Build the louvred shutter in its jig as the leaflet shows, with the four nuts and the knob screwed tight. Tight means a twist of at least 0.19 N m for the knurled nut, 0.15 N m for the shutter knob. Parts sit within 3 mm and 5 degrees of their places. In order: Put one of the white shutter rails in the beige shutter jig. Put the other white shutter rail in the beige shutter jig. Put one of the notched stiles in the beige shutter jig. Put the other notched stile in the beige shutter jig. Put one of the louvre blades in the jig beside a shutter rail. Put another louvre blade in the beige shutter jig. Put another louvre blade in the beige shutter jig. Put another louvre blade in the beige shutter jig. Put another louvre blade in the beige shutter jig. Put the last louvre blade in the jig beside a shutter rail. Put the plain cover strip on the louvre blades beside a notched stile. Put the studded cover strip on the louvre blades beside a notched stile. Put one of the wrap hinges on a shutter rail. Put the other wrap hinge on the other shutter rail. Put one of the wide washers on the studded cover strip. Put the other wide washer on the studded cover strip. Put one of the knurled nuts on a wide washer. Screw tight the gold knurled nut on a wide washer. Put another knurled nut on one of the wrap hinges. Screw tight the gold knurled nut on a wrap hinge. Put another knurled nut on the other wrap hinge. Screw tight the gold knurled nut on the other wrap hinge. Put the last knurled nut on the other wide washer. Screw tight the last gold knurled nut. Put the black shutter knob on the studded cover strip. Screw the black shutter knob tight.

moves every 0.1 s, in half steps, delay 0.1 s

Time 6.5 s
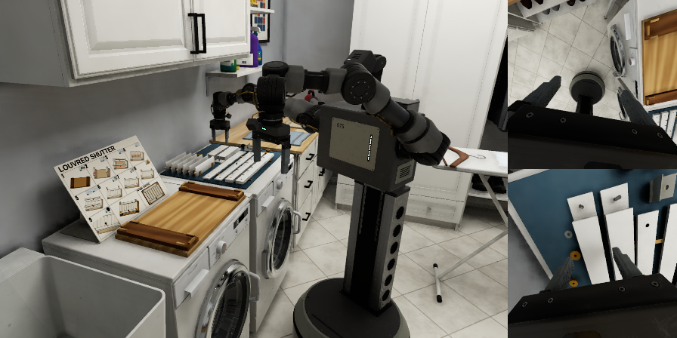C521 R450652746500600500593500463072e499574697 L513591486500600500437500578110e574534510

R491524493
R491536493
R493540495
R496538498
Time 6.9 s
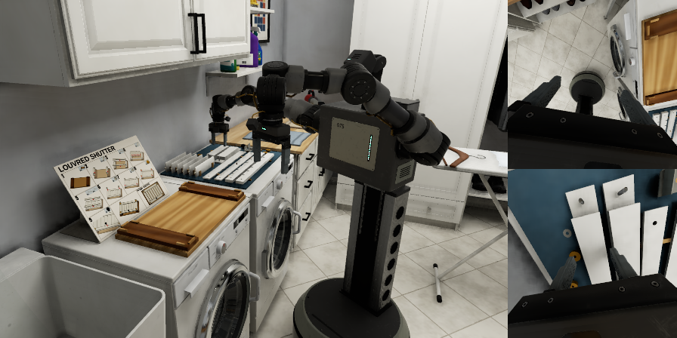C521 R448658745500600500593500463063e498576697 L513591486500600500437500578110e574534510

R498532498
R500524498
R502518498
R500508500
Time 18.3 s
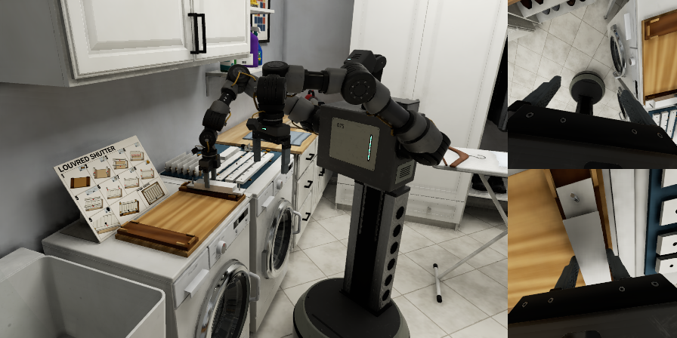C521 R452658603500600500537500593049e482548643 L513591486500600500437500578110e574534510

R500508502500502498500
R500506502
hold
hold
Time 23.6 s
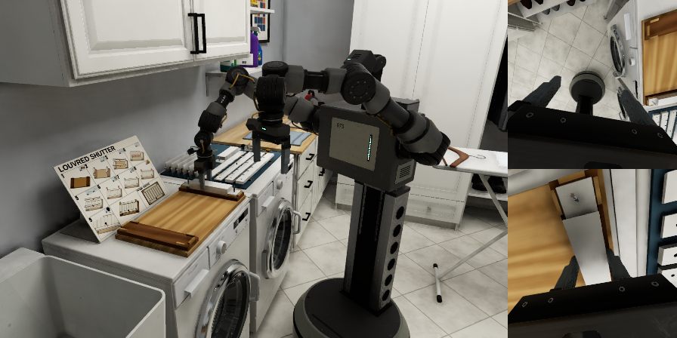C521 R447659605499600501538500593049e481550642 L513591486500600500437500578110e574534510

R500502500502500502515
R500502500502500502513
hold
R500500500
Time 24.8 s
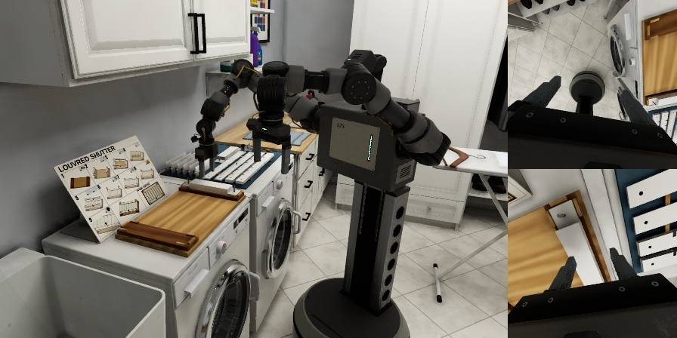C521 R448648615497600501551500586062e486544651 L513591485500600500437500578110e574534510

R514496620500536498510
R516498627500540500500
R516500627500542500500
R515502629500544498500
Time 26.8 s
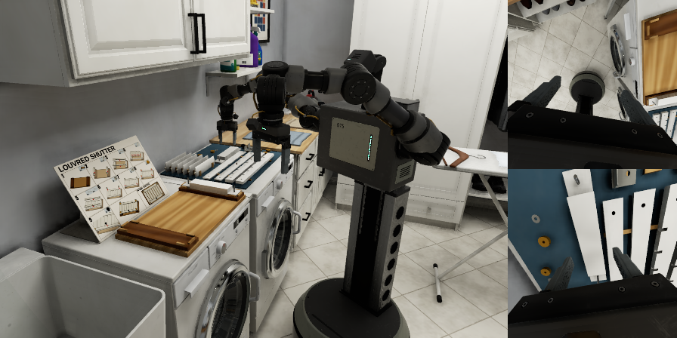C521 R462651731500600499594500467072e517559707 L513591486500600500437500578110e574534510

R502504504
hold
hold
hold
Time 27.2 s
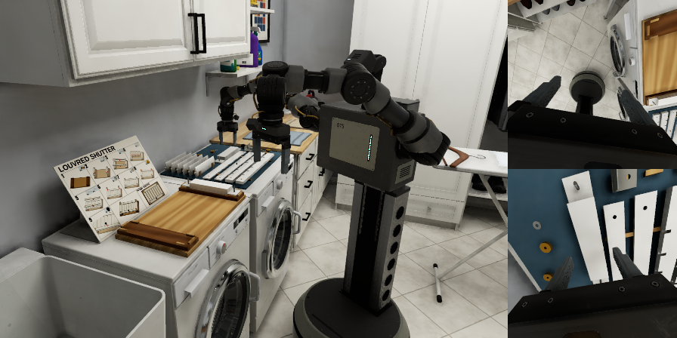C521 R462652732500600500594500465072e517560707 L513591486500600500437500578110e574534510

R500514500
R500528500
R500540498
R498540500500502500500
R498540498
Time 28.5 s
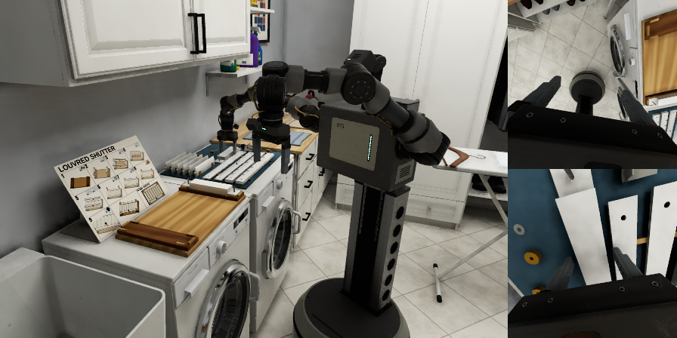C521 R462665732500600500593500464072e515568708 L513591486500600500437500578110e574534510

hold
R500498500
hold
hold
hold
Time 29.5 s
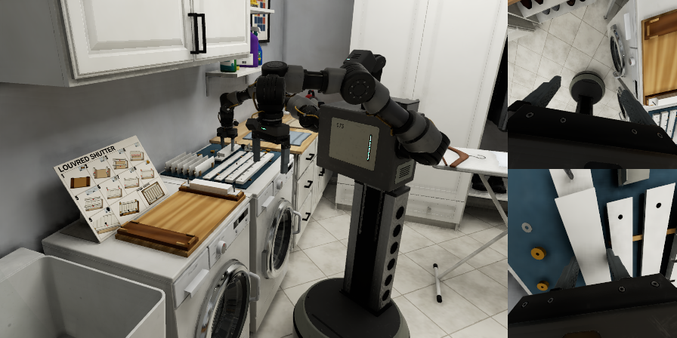C521 R462659732500600500593500464049e515566708 L513591486500600500437500578110e574534510

R524400465
R546418433
R563448409
R572472398
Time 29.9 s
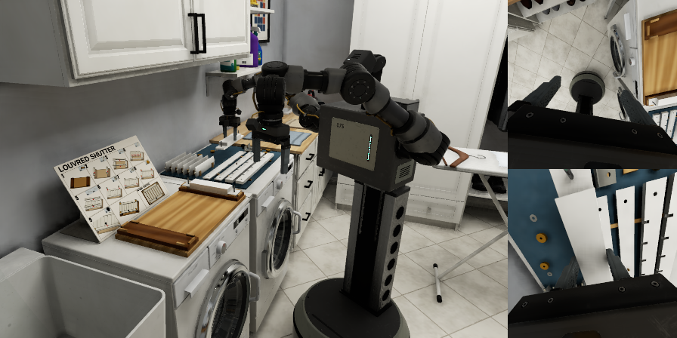C521 R468641724500600501593500464049e524552708 L513591486500600500437500578110e574534510

R577490394e571472516
R572498396e557478511
R563500409
R551500425
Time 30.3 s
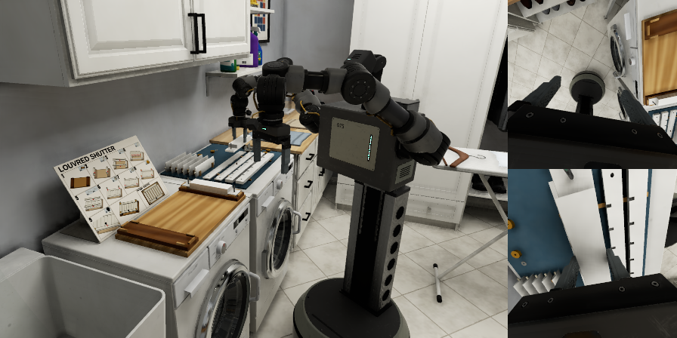C521 R482639703500600501593500464049e538546711 L513591486500600500437500578110e574534510

R531500455
hold
hold
hold
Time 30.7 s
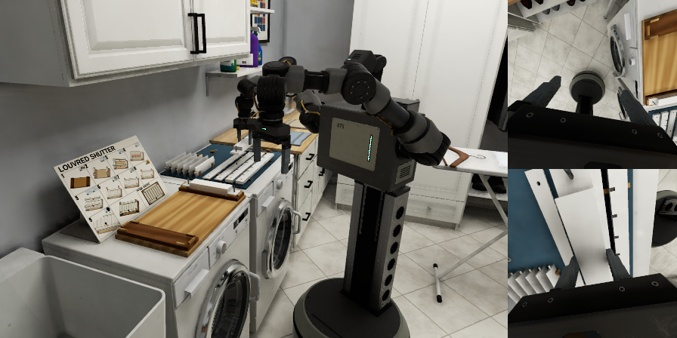C521 R488639695500600500593500464049e542545711 L513591486500600500437500578110e574534510

hold
hold
hold
R502498498
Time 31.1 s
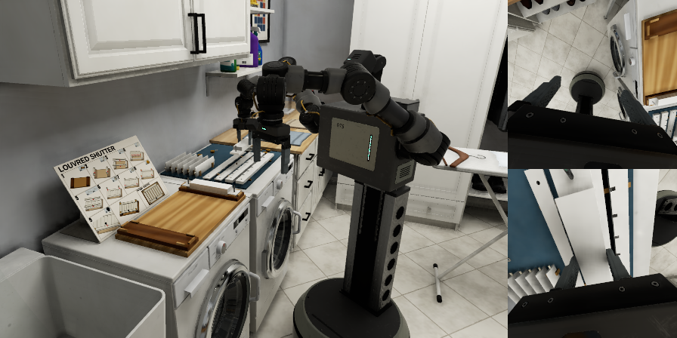C521 R487639695500600500593500464049e542545712 L513591486500600500437500578110e574534510

hold
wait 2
B500500504
B500500515
B500500531
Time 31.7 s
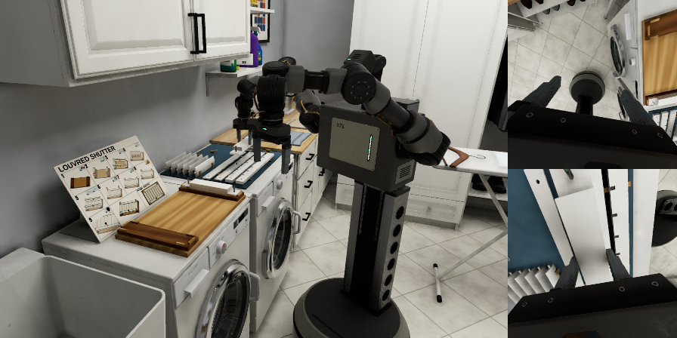C521 R487639694500600500593500465049e541545711 L513591485500600500437500577110e575534510

R498498496 L503500494 B500500547
R499498492 B500500560
B500500568
L502500498 B500500574
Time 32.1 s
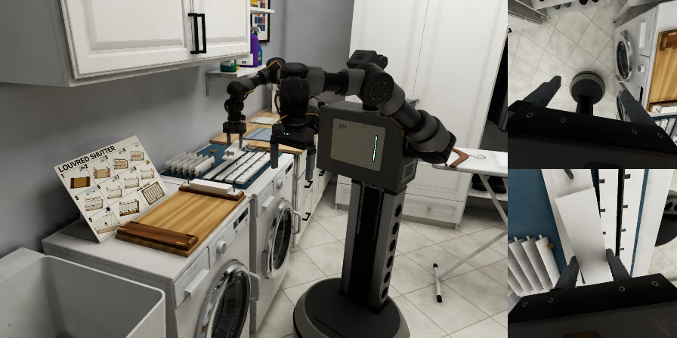C521 R474639674500600500598500478049e527545701 L530591471500600500426500568110e585534505

L504500500 B500500573
B500500569
B500500561
L500498500 B500500549
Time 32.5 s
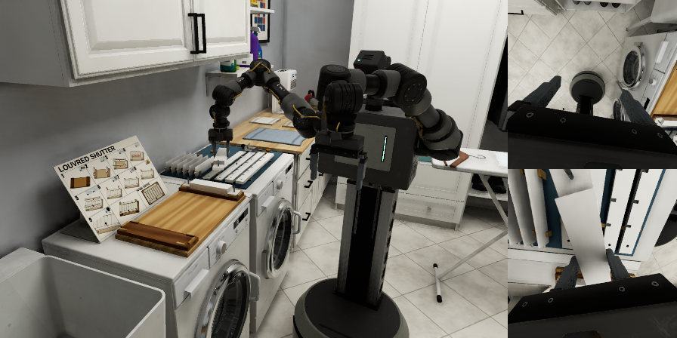C521 R460639642500600500600500498049e507545679 L557591455500600500414500551110e604534499

B500500534
R500498504 L498498504 B500500517
B503500504
R501500506 L498500504 B511500499
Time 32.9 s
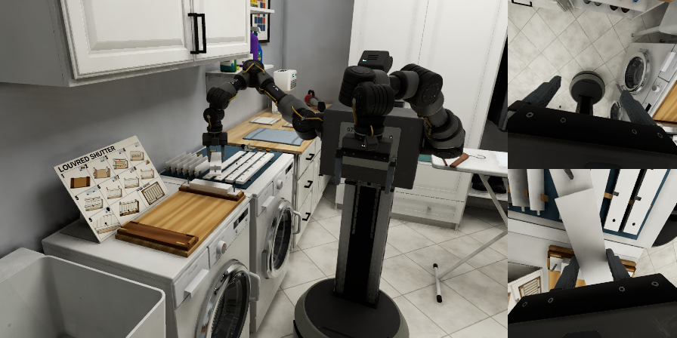C521 R457639628500600500600500507049e498545666 L569591450500600500410500544110e614534498

R500500502 B521500499
B531500500
B541500500
B550500500
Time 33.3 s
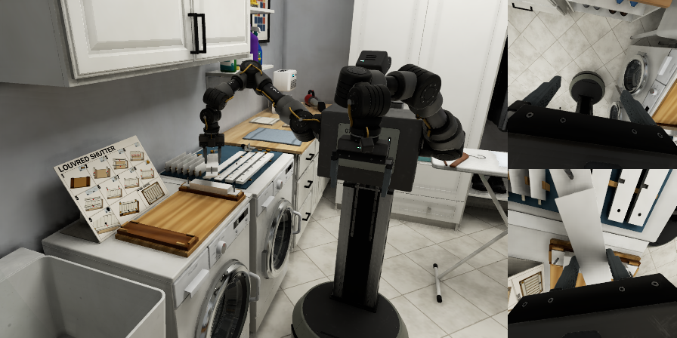C521 R452639621500600500600500507049e496545660 L564590442500600500410500544110e610534491

L498502496 B556500500
B563500500
B567500500
B570500500
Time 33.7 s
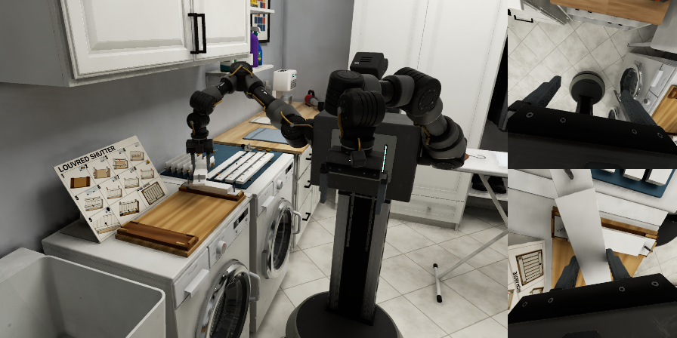C521 R442639599500600500600500507049e485545639 L553590420500600500410500544110e600534470

B571500501
B572500500
B569500500
B567500500
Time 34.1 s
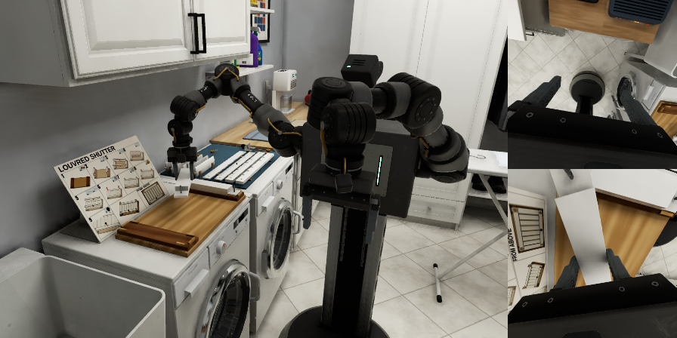C521 R429639572500600500600500507049e472545613 L540591393500600500410500544110e588534444

B561500500
B556500500
B547500500
B540500501
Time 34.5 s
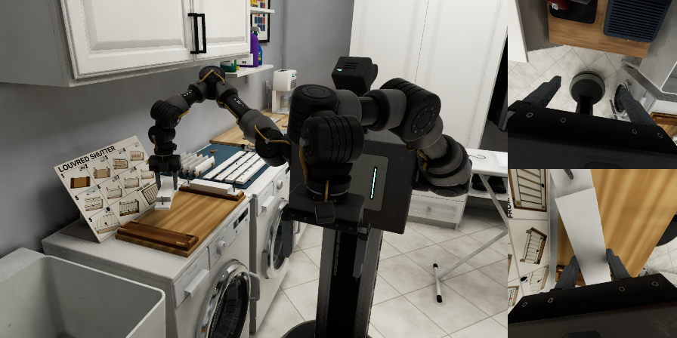C521 R418639549500600500600500507049e461545590 L529591370500600500410500544110e576534421

B530500500
B520500500
B509500500
hold
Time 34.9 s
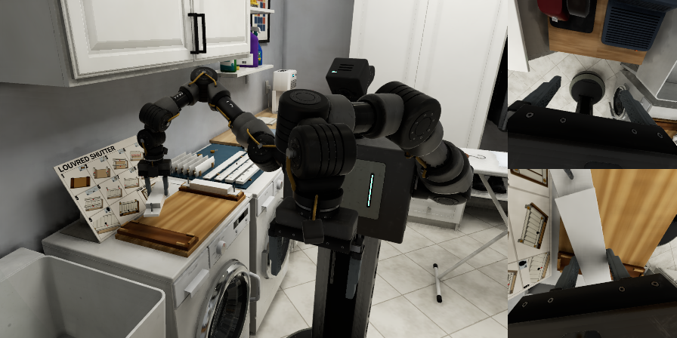C521 R413639539501600500600499507049e455545578 L524591360500600500410500544110e570534409

hold
hold
hold
hold
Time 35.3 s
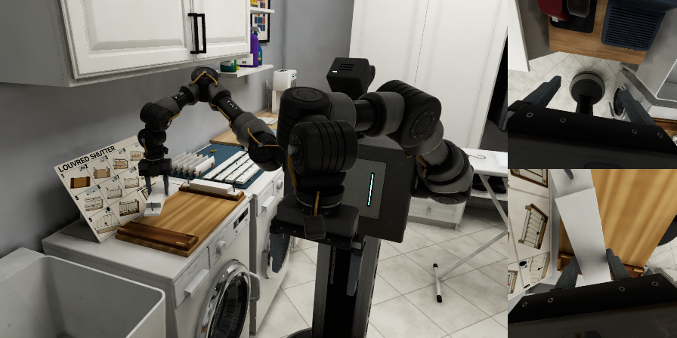C521 R413639540500600500600500507049e455545577 L525590361500600500410500544110e570534409

hold
hold
R502498502500488500500
R500498500500474500500
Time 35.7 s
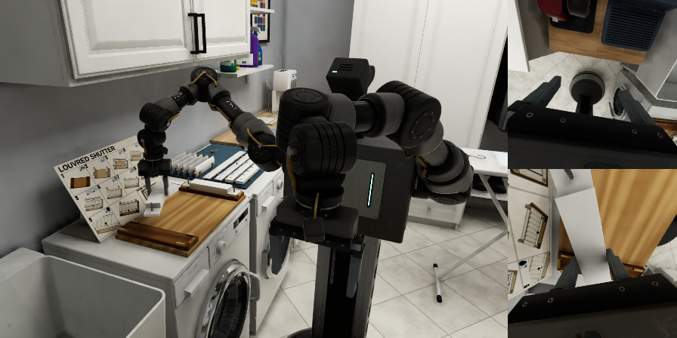C521 R413639539500600500600500507049e455545577 L525591361500600500410500544110e570534409

R500498498500460500500
R500498498500452500500
R502498498500444500500
R502498498500436502500
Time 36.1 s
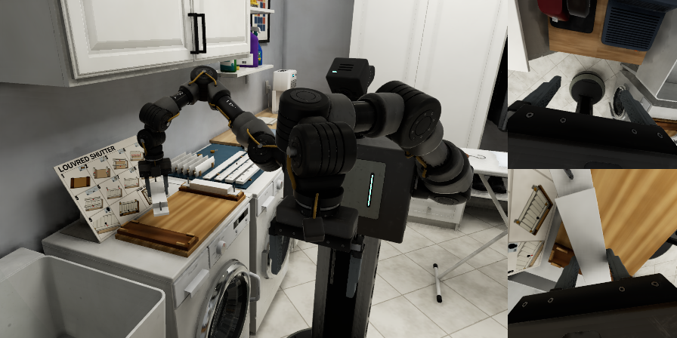C521 R413639539501600500593499536049e455544577 L525591360500600500410500544110e570534409

R500498498500432502500
R500498500500434500500
R500498500500440500500
R500498498500448500500
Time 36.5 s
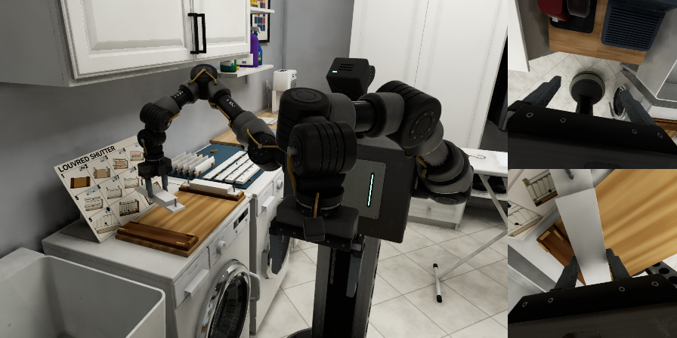C521 R413639539500600500567500574049e455542575 L525591360500600500410500544110e570534409

R502498498500456500500
R500498500500466500500
R500498500500476500500
R500498500500484500500
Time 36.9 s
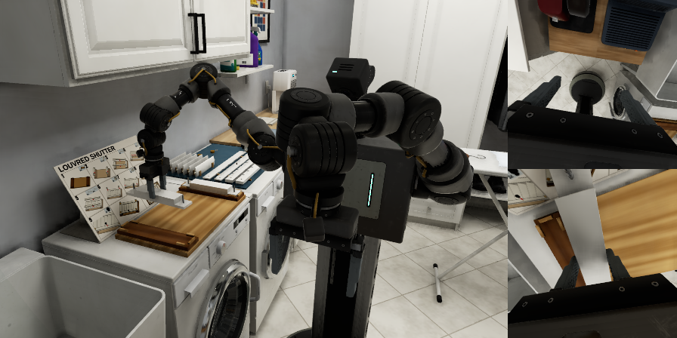C521 R413639539500600500542500591049e455541575 L525591360500600500410500544110e570534409

R502498500500492500500
R502498500
hold
hold
R504506482
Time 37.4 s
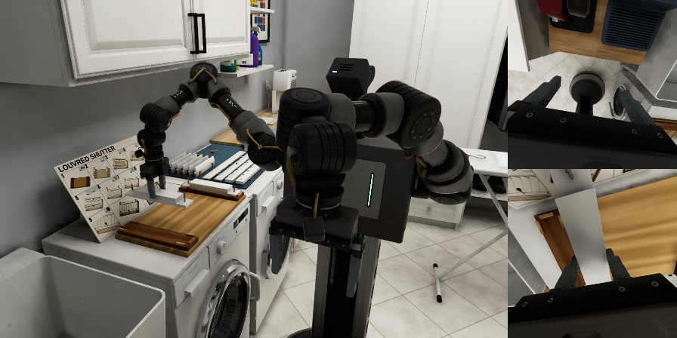C521 R413639539500600500538500593049e455541574 L525591360500600500410500544110e570534409

R506514462
R509524443500498500500
R510530433
R513536425
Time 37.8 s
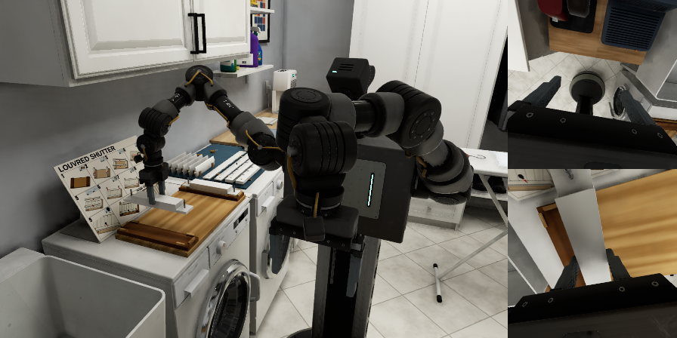C521 R414643531500600500537500593049e451543572 L525591361500600500410500544110e570534409

R513538425
R512540433
R508538447
R506534464
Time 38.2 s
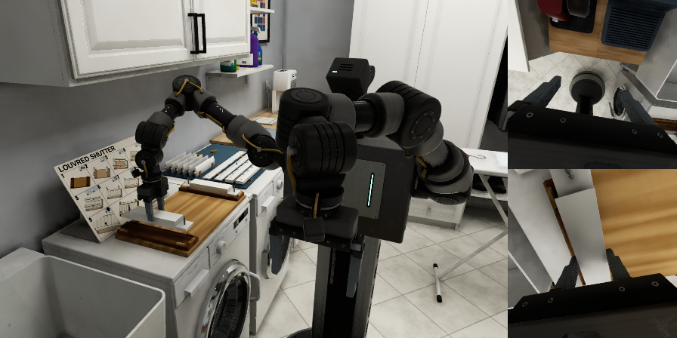C521 R416651516500600500537500593049e441550565 L525591360500600500410500544110e570534409

R504528480
R503520492
R500514498
R500512500
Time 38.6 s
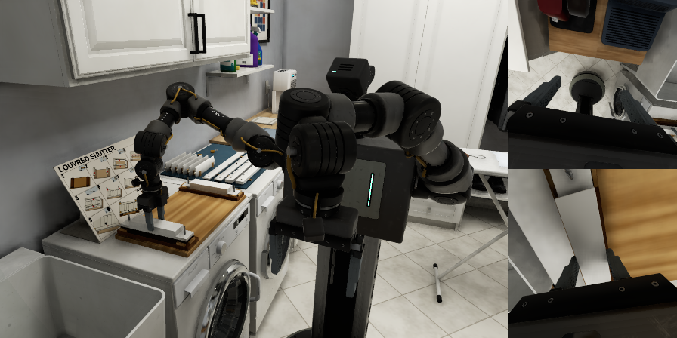C521 R417656512500600500537500593049e436556562 L525591360500600500410500544110e570534409

R502510500
R502508500
R502508500500500502500
hold
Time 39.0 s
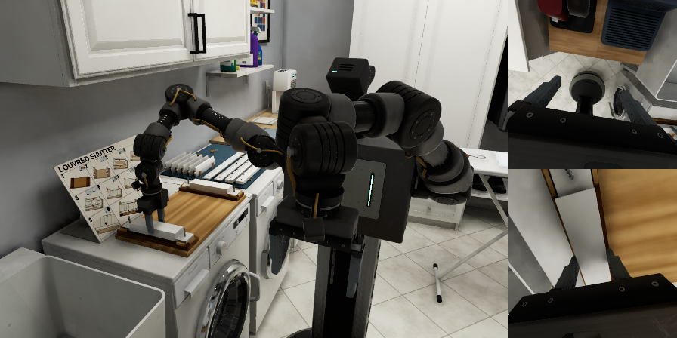C521 R416659512500600500537500593049e435558562 L525591360500600500410500544110e570534409

hold
hold
R500500500500500500514
R500500500500500500513
hold
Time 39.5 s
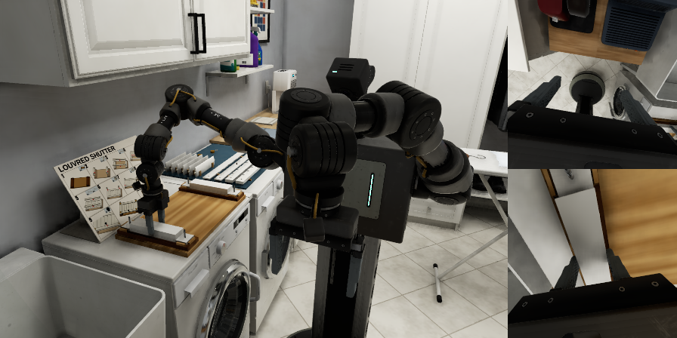C521 R416659512499600500537500593051e435558562 L525591360500600500410500544110e570534409

hold
R502490500
R502470500
R500450500
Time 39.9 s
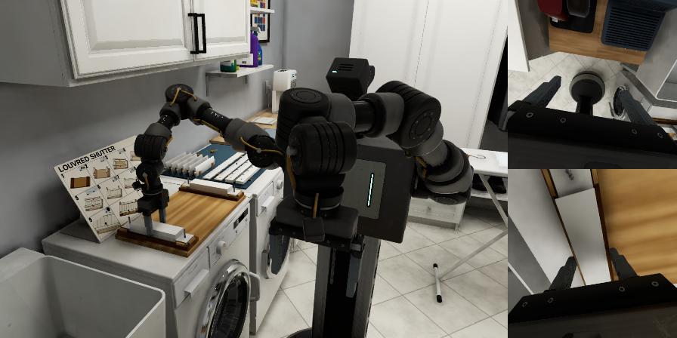C521 R417658512500600500537500593062e435558562 L525591360500600500410500544110e570534409

R500440500
R502450500
R500474500
hold
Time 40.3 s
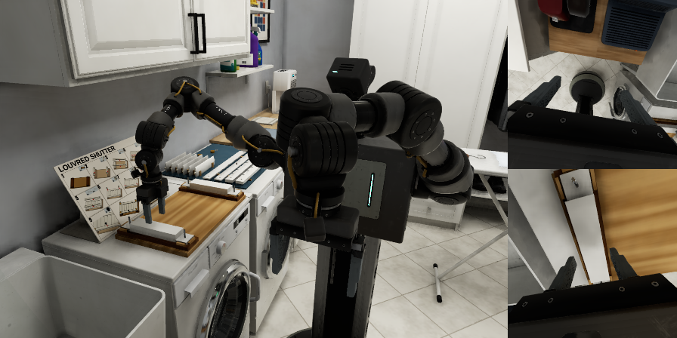C521 R417648512499600500537500593062e439552563 L525591360500600500410500544110e570534409

R498500500
hold
hold
hold
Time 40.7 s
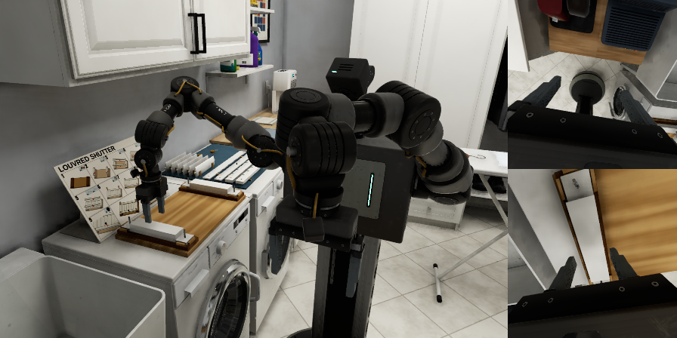C521 R416647512500600500537500593062e439551563 L525591360500600500410500544110e570534409

B501500496
B506500484
B512500467
R498502502 L496502500 B517499451
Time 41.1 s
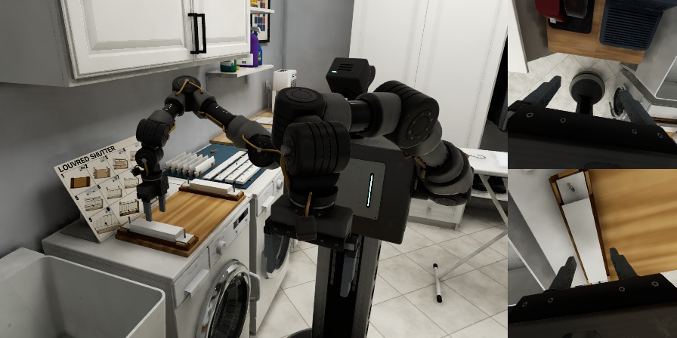C521 R417647516499600500540500592062e440551565 L521590361500600500411500546110e568534408

R498502504 L494502499 B521499439
L494500503 B524499432
B525498429
B525498430
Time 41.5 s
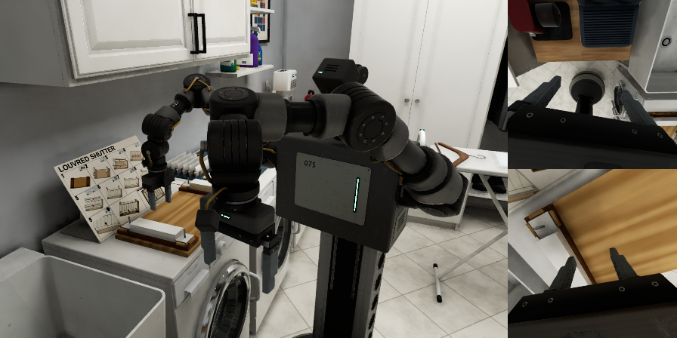C521 R416647537500600500555500583062e448551579 L491591366500600500421500561110e549535404

B522499438
B518499451
L504500498 B512499464
R502498498 L506498499 B507500481
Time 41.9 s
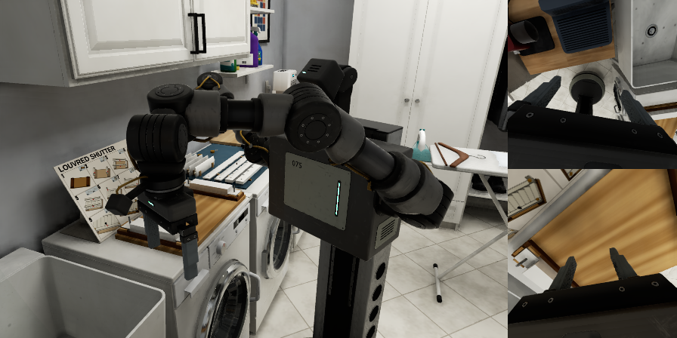C521 R420648556500600500569500573062e459551594 L464591375500600500432500574110e526535403

L506498497
R502498496
L502500496
hold
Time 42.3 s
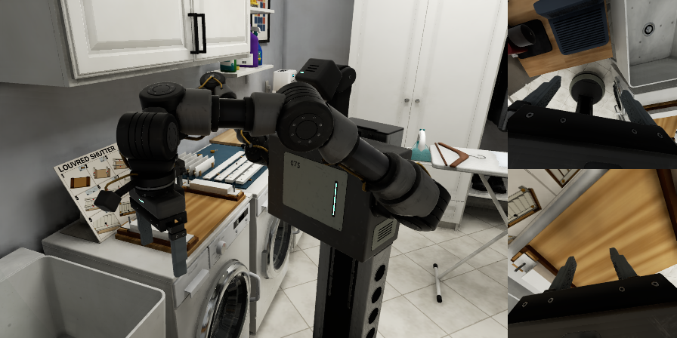C521 R421647558500600500570500571062e461551596 L462591376500600500434500575110e522534403

hold
hold
hold
R508498521500504500488
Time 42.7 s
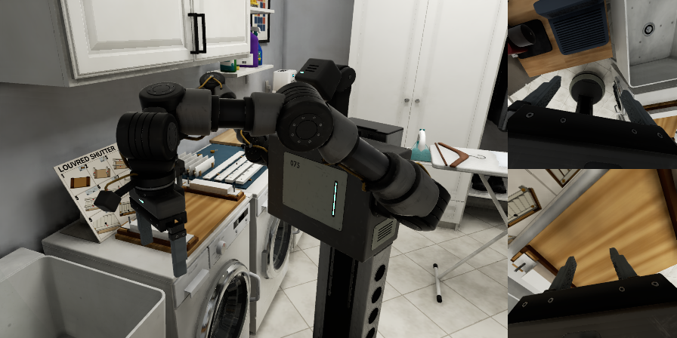C521 R421647558500600500570500571062e461551596 L462591376500600500434500575110e522534403

R513500544500510500500
R518500569500516500500
R523500583500518500500
R527498602500522500500
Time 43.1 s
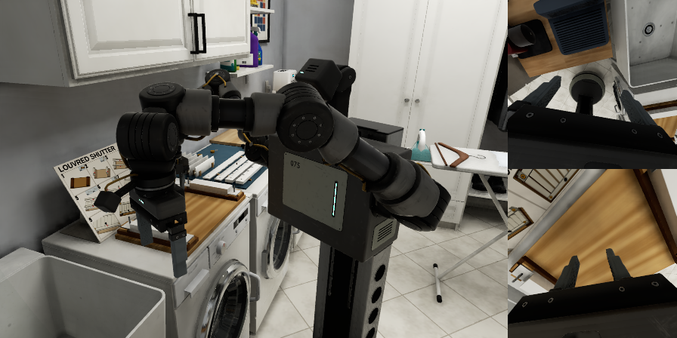C521 R423648568500600500576500566050e466549598 L462591376500600500434500575110e522534403

R531498614500526500500
R534498623500528500500
R538498625500528500500
R538500627502528500500
